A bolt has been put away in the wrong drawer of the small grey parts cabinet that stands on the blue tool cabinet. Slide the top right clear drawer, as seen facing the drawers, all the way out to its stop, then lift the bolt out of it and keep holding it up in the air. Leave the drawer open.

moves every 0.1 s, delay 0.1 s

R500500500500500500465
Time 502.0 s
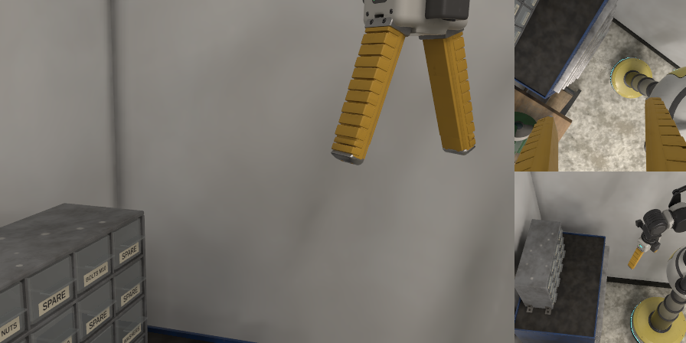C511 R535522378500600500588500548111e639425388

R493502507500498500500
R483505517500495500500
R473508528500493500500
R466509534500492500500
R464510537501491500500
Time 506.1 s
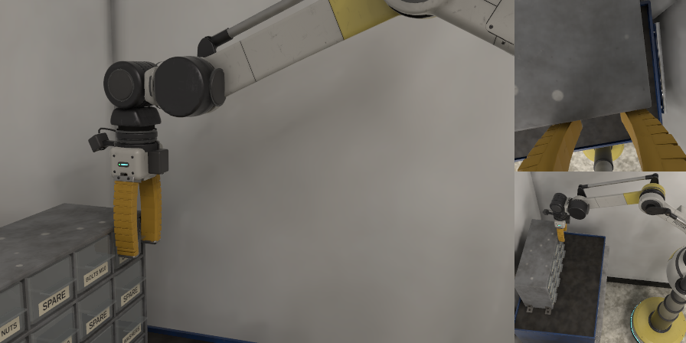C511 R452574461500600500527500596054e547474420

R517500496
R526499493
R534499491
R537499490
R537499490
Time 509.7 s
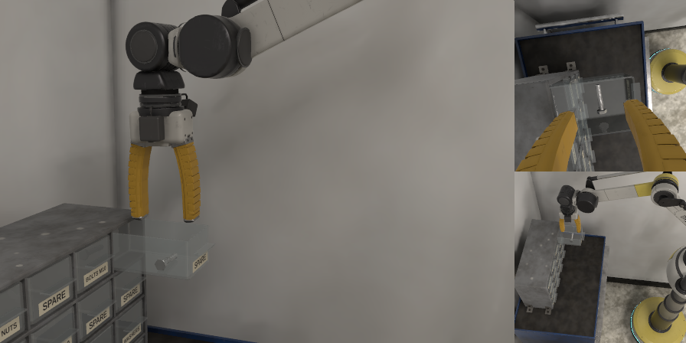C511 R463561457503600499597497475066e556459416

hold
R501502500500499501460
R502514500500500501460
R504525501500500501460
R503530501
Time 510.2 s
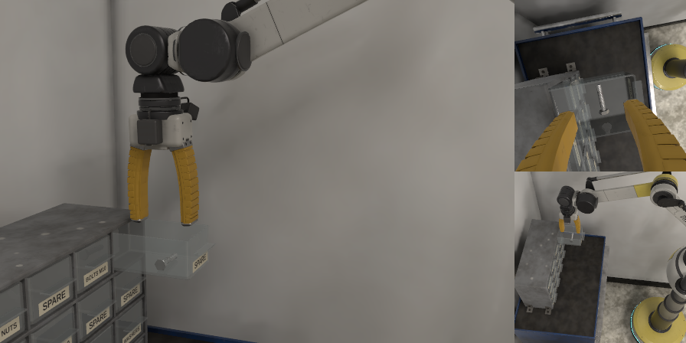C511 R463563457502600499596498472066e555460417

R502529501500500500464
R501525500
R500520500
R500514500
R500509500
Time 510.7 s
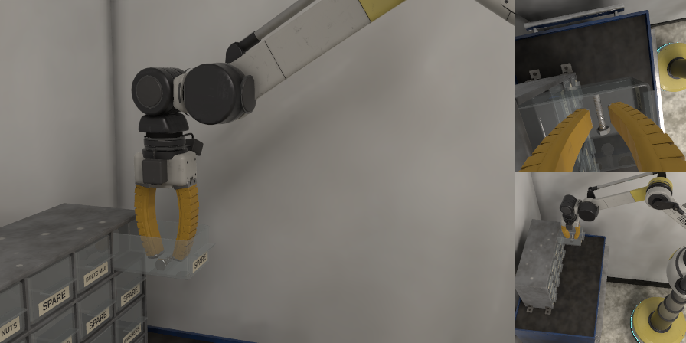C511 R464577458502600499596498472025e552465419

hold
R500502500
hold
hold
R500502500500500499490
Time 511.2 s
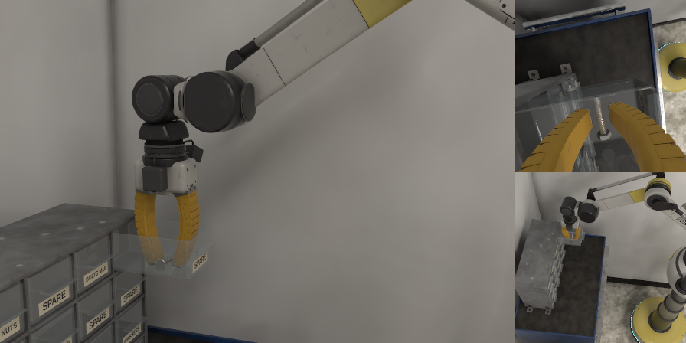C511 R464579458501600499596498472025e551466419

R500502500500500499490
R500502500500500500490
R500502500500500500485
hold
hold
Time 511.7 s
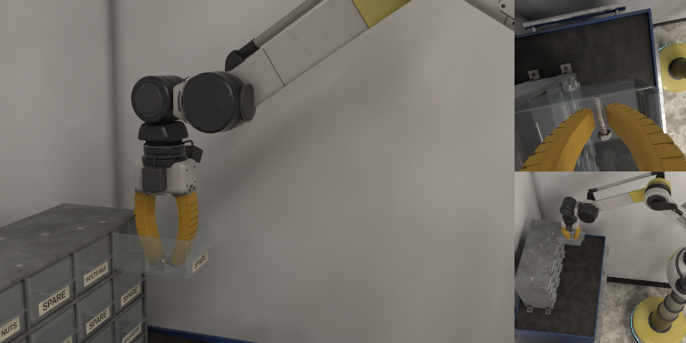C511 R464580458501600499596498472016e551466419

hold
hold
hold
hold
R500494500
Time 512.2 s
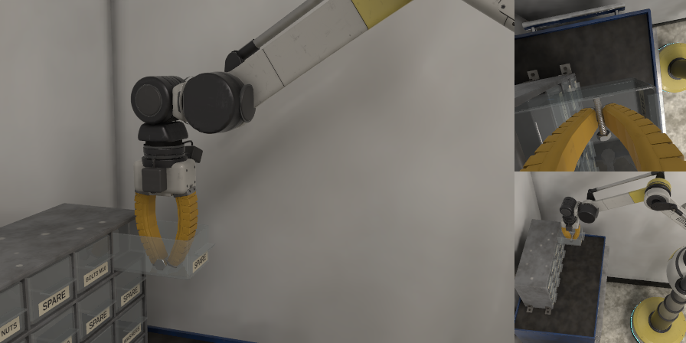C511 R464580458502600499596498472008e551467419

R500486500
R501475500
R501467499
R501461500
R500457500
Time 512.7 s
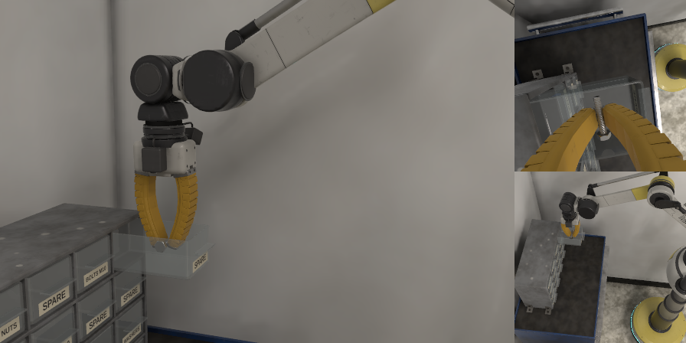C511 R464570457502600499596498472008e554462417

R500456500
R500456500
R501459500
R501464500
R500472500
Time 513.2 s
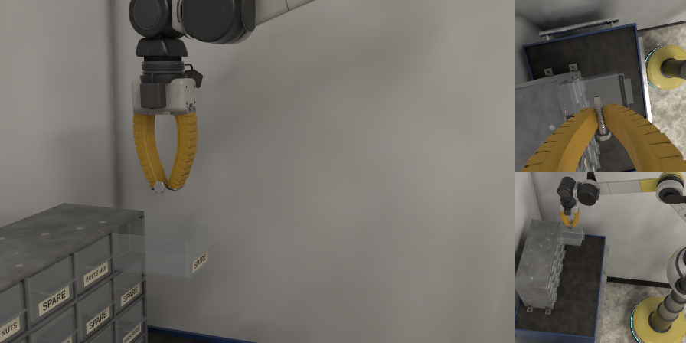C511 R464546457502600499596498472008e560454415

R500480500
R500489500
hold
hold
hold
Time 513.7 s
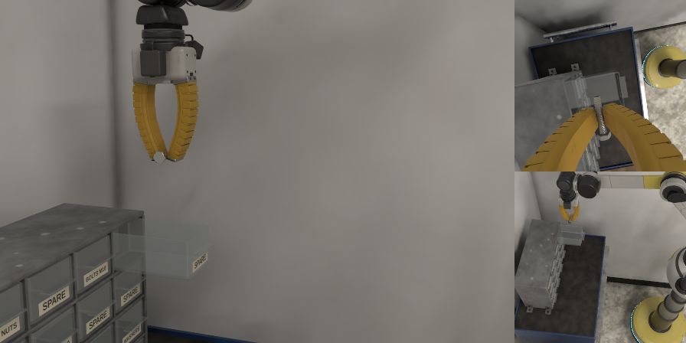C511 R464537457502600499596498472008e563451414

hold
hold
hold
hold
hold
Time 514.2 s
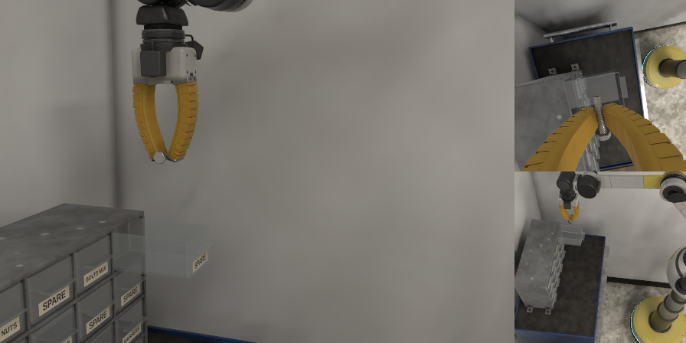C511 R464537457502600499596498472008e563451414

hold
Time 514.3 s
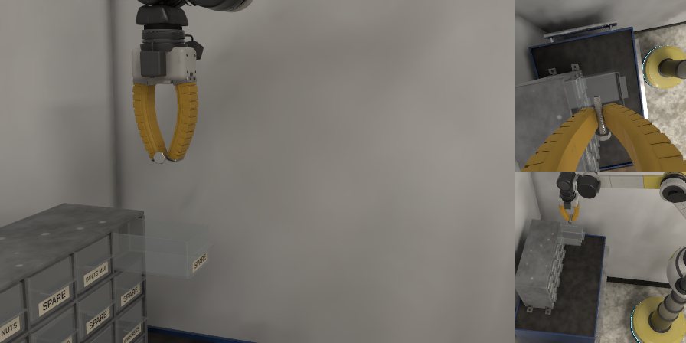C511 R464537458502600499596498472008e563451414

hold
hold
hold
hold
hold
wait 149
done
